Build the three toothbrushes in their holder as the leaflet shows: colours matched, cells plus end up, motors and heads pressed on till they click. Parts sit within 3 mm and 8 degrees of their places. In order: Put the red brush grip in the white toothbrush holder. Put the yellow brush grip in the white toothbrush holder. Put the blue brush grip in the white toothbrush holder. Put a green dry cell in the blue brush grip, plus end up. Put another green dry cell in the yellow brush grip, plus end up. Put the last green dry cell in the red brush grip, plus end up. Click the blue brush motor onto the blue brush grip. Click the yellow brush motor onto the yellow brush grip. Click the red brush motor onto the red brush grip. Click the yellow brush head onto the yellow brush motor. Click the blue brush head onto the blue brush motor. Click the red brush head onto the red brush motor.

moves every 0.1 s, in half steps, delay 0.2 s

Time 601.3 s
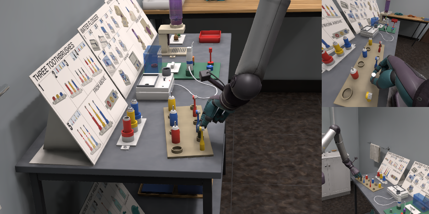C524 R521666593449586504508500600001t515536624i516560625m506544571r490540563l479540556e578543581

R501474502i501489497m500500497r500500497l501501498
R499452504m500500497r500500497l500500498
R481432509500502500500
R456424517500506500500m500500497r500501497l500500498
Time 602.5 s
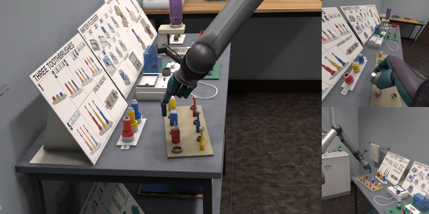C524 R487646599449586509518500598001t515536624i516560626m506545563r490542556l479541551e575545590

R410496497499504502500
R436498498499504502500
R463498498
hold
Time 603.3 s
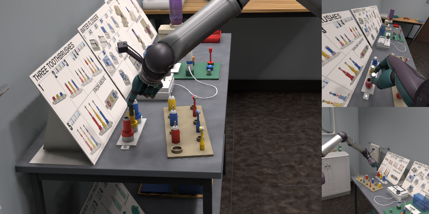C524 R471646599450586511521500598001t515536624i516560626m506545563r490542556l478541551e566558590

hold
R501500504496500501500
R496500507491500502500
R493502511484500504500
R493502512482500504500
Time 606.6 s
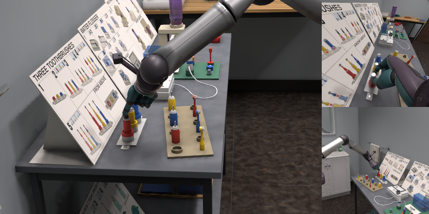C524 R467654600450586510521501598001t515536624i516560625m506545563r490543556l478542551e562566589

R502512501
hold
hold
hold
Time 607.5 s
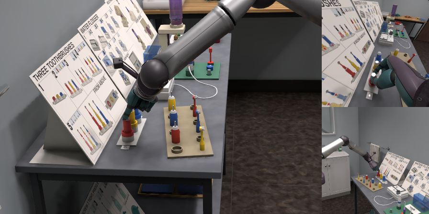C524 R467657600449586510521501598002t515535624i516560625m506545563r490543556l478542551e561567588

Rt500494500i499505500m500500501r500500501
Rt500490500i499508500m500501504r500497503l500500503
Rt500493500i500505500m500500505r500498506l501498505
Rm500499508r500499504l500499503
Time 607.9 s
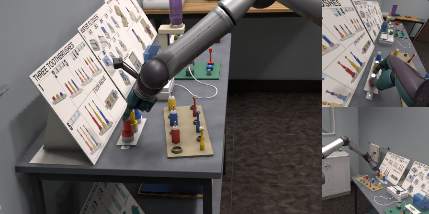C524 R467657600450586510521501598011t515530624i515566625m506545564r490542557l478542552e561567588

Rr500500503l501498505
Ri500499500m500500502r500500502
R505496503m500500502
R521488508500498500500m500500502r500500502l500500502
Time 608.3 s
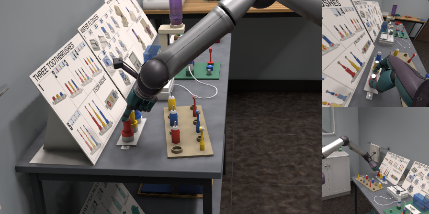C524 R467657600450586510521501598016t515525624i516568625m507544571r490540562l479540557e561567588

R541478515500496500500r500500502
R570470531500494500500m500500502r500500502l500500501
R592470549500492500500t500495500i500505500r500500502e551404520
R606480570500492500500
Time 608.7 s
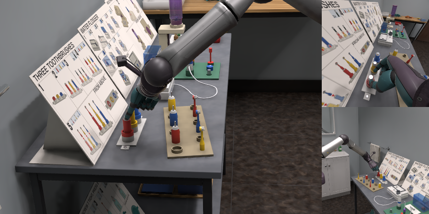C524 R472654601449586510519500598015t515525624i515568625m507544573r490540564l478539559e564561590

R611494581500490500500
R612514586500490500500
R611528581500490500500
R605540565501490498500
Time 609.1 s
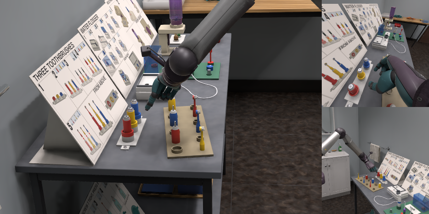C524 R488653613448585507514500599022t515521624i515573625m507544574r490540566l479539559e573546594

R594544544501490498500
R574542524
R553532510500496500500
R531520502
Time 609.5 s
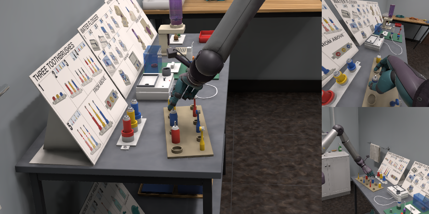C524 R504660621448586504508500600023t515521624i515573625m507544574r490540566l479539559e576542595

R516510502
hold
hold
R502500501
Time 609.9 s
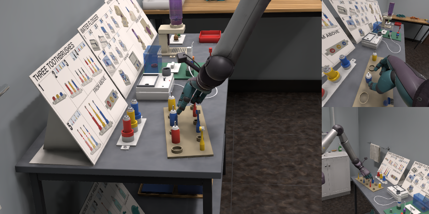C524 R507662621448585504508500600023t515521624i515573625m507544574r490540566l479539559e576542594

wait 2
R500502500
R491516502
R481530503500498500500t500505500i499495500
R474540503
R474540503t500505500i500495500
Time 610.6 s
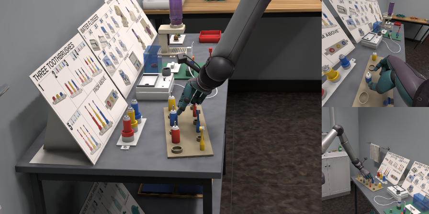C524 R506663621448585504508500600023t515521624i515573625m507544574r490540566l479539559e574544594

R483528502t500504500i500494500
R491514502t500504500i500495500
Rt500504500i500495500
R501500502498500499500t500504500i500499500
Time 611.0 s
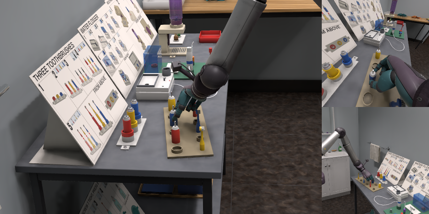C524 R502669621448586504507500600012t515527624i515565626m507544574r490540566l479539559e571549594

Rt500503499i501495499
Rt501508498i502490497m500500498r500500498l500500498
Rt501513496i502485495m500500497r500500497
Rt501514496l501500497
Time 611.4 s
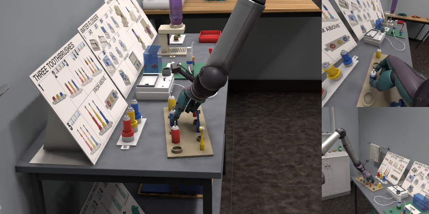C524 R502669622449586503507501600011t515528624i515564626m507544574r490540565l479539559e571549594

Rt501514496i502486496m500500497r500500497
Rm500500497r500500497l501501498
R502494501m500500497l501501498
R502476501m500500497r500500497l500500498
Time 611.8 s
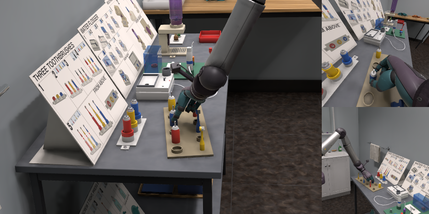C524 R502669622449586503507501600010t515529624i515563625m507544570r490540562l479540556e571549594

R498452501m500500497l500500498
R480428507500506500500
R457416513500512500500m500500497r500501498l500501498
R426412520500516500500
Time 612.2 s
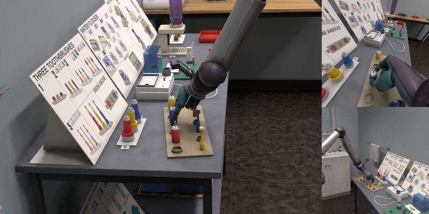C524 R501664622449586504508501600010t515529624i515563625m507544567r490540559l479540554e573546595

R406418527500516500500m500500497r500501498l500501498
R394434532500516500500
R398452533500514500500
R416472527500510500500t502514496m500501499r499501499l500501499
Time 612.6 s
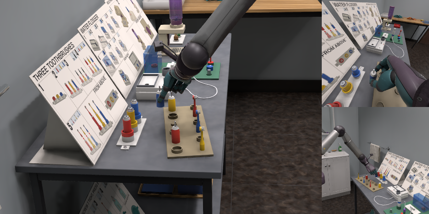C524 R488651625449586508516500599010t515529624i515563625m507544563r490541557l478541552e573545600

R438486523500508500500
R463494513
hold
hold
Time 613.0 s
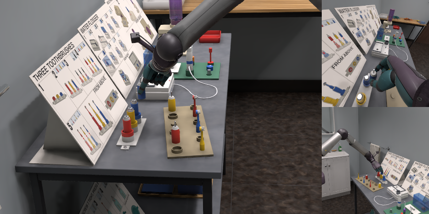C524 R476648629450586511522500598010t515529624i515563625m507545562r490542556l478542551e569552603

hold
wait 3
R499500502
R495502503
R491502504
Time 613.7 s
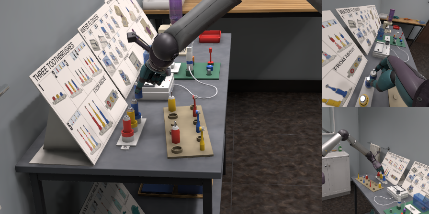C524 R475648630450586511522500598010t515529624i515563625m507545562r490542556l478542551e568552603

R488504505
R488502505
R488502505502500501500
R491502504
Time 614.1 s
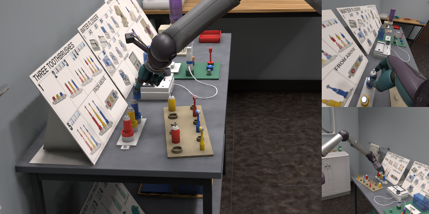C524 R473649630450586511522500598010t515529624i515563625m507545562r490542556l478542551e567554603

R491504504
R493504502
R495504503
R499504502
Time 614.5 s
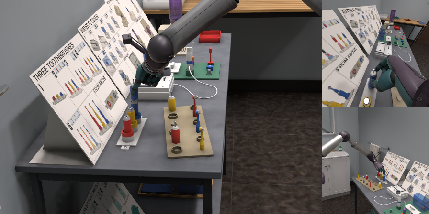C524 R472649631450586512522499598010t515529624i515563625m507545562r490542556l478542551e566556603

R500504500
R502506501
R502508501
R502508501
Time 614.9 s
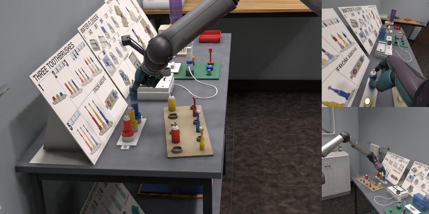C524 R471650631450586512522499598010t515529624i515563625m507545562r490542556l478542551e565557603

R502508501
R502506501
hold
hold
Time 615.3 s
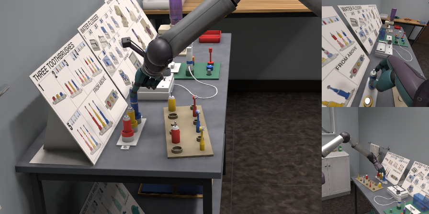C524 R471652631450586512522499598010t515529624i515563625m507545562r490542556l478542551e565558603

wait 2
R502500501t503522492i504477491m500500501l501499501
R502504501t504532486i506468484r500501500
R502506501t504533486i506467484
R502510501i506466484
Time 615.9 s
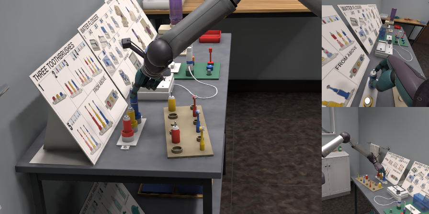C524 R471652631450586512522499598009t516530624i516563625m507545563r490542556l478542551e565558603

R502510501l500500499
R502514501t504533486m500500499e496510493
R502516501
R502520501
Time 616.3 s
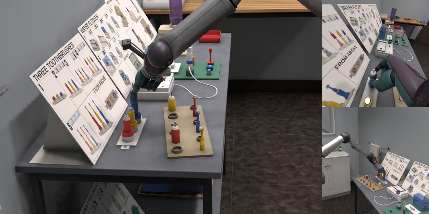C524 R471653631450586512522499598009t516530624i515563625m507545563r490543556l478541551e564558603

R502522501
R502522501
hold
R504516501
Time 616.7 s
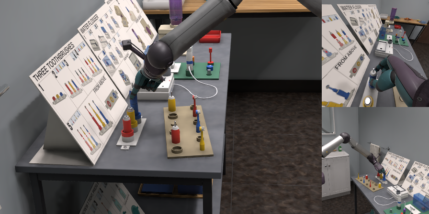C524 R471653631449585512522499598009t517530624i516562625m507545562r490543556l478541551e564559602

R504510501
R502504501
R502500501
R502500501
hold
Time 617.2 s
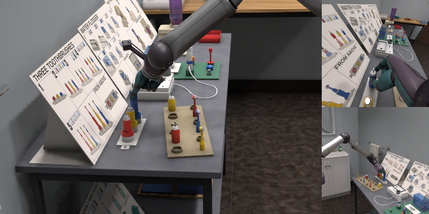C524 R471653631450586512522499598009t517530624i515562625m507545562r490543556l478541551e564559602

hold
R502498501
hold
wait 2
Rt502528489i506471487
